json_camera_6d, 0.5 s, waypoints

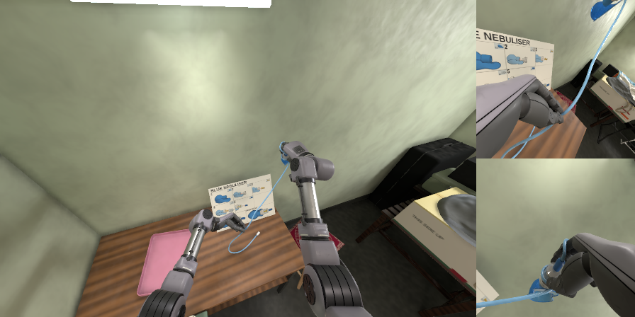R 226 -12 742, 9 20 98, -44 -87 21, 27, tips 14 29 124, 23 71 125, 5 71 126, -12 43 56, -28 40 51. L 23 347 787, 82 57 4, -28 45 -85, 0, tips 15 -39 126, 21 -53 126, 5 -51 127, -11 -47 122, -28 -49 110. Base. Head 6 40. Camera 1028, 0 -77 -64
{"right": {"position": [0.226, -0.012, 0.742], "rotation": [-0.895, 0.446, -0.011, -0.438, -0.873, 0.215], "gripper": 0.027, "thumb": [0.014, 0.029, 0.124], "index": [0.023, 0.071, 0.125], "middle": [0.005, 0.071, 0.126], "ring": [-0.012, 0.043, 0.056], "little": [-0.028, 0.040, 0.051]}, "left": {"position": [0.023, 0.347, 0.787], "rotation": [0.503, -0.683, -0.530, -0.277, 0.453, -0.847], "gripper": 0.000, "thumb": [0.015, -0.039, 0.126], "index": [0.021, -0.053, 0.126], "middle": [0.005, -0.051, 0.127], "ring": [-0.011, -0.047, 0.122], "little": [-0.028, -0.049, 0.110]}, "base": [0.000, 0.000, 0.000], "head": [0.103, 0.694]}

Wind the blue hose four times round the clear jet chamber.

{"right": {"position": [0.286, 0.039, 0.729], "rotation": [-0.806, 0.591, 0.029, -0.442, -0.634, 0.635], "gripper": 0.013, "thumb": [0.021, 0.073, 0.101], "index": [0.021, 0.048, 0.117], "middle": [0.005, 0.046, 0.115], "ring": [-0.012, 0.043, 0.056], "little": [-0.028, 0.040, 0.051]}, "left": {"position": [0.035, 0.351, 0.798], "rotation": [0.610, -0.489, -0.624, -0.341, 0.548, -0.764], "gripper": 0.000, "thumb": [0.017, -0.059, 0.118], "index": [0.020, -0.043, 0.122], "middle": [0.005, -0.043, 0.123], "ring": [-0.010, -0.047, 0.122], "little": [-0.029, -0.049, 0.110]}, "base": [0.000, 0.000, 0.000], "head": [0.101, 0.694]}
